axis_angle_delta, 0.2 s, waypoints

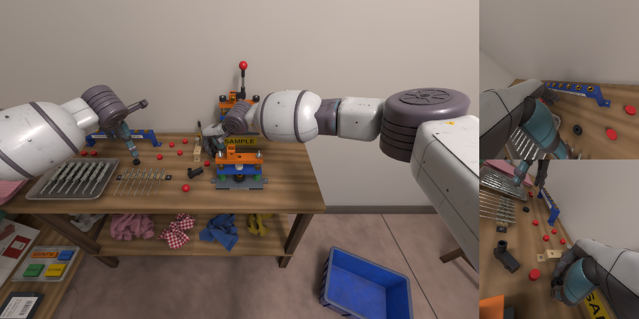R 835 103 21, 2 2 -100, 64 77 3, 17, tips 22 36 153, 34 74 155, 8 72 154. L 779 428 116, 2 2 -100, -65 -76 -3, 119, tips 22 14 152, 33 -130 154, 9 -130 155. Base. Head 0 46. Camera 213 -1 620, 70 0 -72, 0 -100 0

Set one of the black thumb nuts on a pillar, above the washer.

right position: 0.0 -0.1 1.4; rotation: 0.53 -0.85 -0.04 0.1; gripper: 0.2; thumb: 0.2 1.9 -0.5; index: -0.1 -0.8 -0.2; middle: 0.0 -0.7 -0.4
left position: 0.0 0.0 -0.1; gripper: 11.0; thumb: 0.0 -0.7 0.2; index: 0.0 0.7 0.1; middle: 0.0 0.9 0.0
base: 0.0 0.0 0.0
